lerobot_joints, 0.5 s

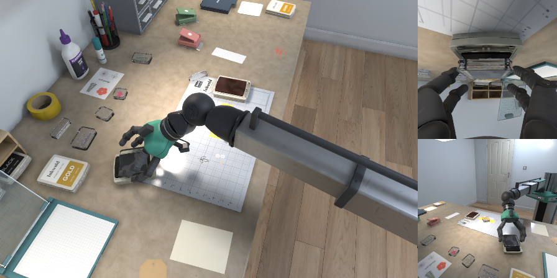R joints -32 206 207 37 -55 -142, 867 644 53, 23 72 -66, -95 31 0, 91, tips 18 -56 147, 18 51 147, -18 46 147, -18 -45 148. Torso joints 646. Camera 416 642 714, 52 -26 -82, -45 -89 0
{"j1.pos": -31.6, "j2.pos": 205.7, "j3.pos": 207.1, "j4.pos": 36.5, "j5.pos": -55.2, "j6.pos": -142.3, "grip.pos": 72, "thumb_x.pos": 18.5, "thumb_y.pos": -56.1, "thumb_z.pos": 146.8, "index_x.pos": 18.4, "index_y.pos": 50.5, "index_z.pos": 147.0, "middle_x.pos": -18.4, "middle_y.pos": 45.5, "middle_z.pos": 146.9, "ring_x.pos": -18.4, "ring_y.pos": -45.4, "ring_z.pos": 147.5, "t1.pos": 645.7}

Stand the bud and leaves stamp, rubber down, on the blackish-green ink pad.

{"j1.pos": -26.8, "j2.pos": 167.1, "j3.pos": 168.5, "j4.pos": 55.7, "j5.pos": -50.8, "j6.pos": -156.5, "grip.pos": 96, "thumb_x.pos": 18.4, "thumb_y.pos": -69.3, "thumb_z.pos": 146.1, "index_x.pos": 18.4, "index_y.pos": 67.8, "index_z.pos": 146.8, "middle_x.pos": -18.4, "middle_y.pos": 67.5, "middle_z.pos": 146.6, "ring_x.pos": -18.4, "ring_y.pos": -68.1, "ring_z.pos": 146.4, "t1.pos": 645.7}
